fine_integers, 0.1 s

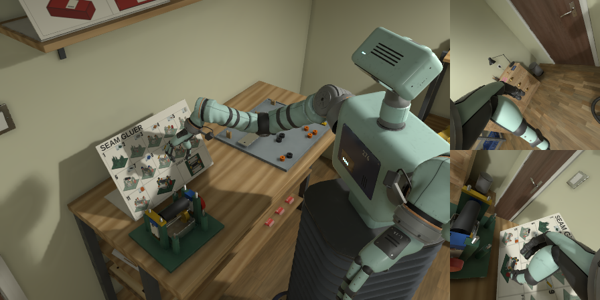R 536 -335 201, 1 0 -100, 100 -4 1, 34, tips 13 16 105, 18 63 105, 3 62 105. L 318 391 476, 0 0 -100, -94 -34 0, 81, tips 13 10 103, 18 -89 104, 3 -90 105. Base. Camera 608 659 992, -18 -77 -61, -97 23 0
53614,-33523,20112,22567,21751,45,3365,1270,1618,10479,1797,6255,10522,345,6230,10543,31757,39126,47574,25704,-18034,22,8060,1268,1031,10332,1784,-8903,10426,344,-8953,10525,0,0,0

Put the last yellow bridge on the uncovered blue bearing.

50464,-37606,19762,24255,19956,-56,3380,1277,1595,10480,1793,6261,10519,349,6190,10537,31760,39105,47583,25712,-18037,16,8060,1268,1031,10332,1784,-8903,10426,344,-8953,10525,3,2,3
